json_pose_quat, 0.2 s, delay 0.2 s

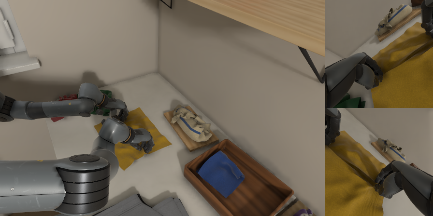R 574 51 15, 5 2 -100, 97 23 5, 1, tips 18 41 121, 24 58 123, 6 60 123, -13 57 121. L 536 251 14, 5 0 -100, -98 -19 -5, 0, tips 18 -45 120, 24 -56 122, 6 -57 123, -13 -56 121. Camera 405 -538 740, 31 70 -64, 92 -38 3
{"right": {"position": [0.574, 0.051, 0.015], "rotation": [0.015, 0.619, 0.785, 0.022], "gripper": 0.001, "thumb": [0.018, 0.041, 0.121], "index": [0.024, 0.058, 0.123], "middle": [0.006, 0.060, 0.123], "ring": [-0.013, 0.057, 0.121]}, "left": {"position": [0.536, 0.251, 0.014], "rotation": [0.018, -0.773, 0.634, -0.019], "gripper": 0.000, "thumb": [0.018, -0.045, 0.120], "index": [0.024, -0.056, 0.122], "middle": [0.006, -0.057, 0.123], "ring": [-0.013, -0.056, 0.121]}}

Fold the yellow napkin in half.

{"right": {"position": [0.574, 0.051, 0.012], "rotation": [0.013, 0.619, 0.785, 0.019], "gripper": 0.000, "thumb": [0.019, 0.054, 0.116], "index": [0.023, 0.049, 0.121], "middle": [0.006, 0.056, 0.122], "ring": [-0.013, 0.055, 0.121]}, "left": {"position": [0.535, 0.252, 0.015], "rotation": [0.004, -0.776, 0.631, -0.006], "thumb": [0.018, -0.047, 0.120], "index": [0.024, -0.053, 0.122], "ring": [-0.013, -0.055, 0.121]}}
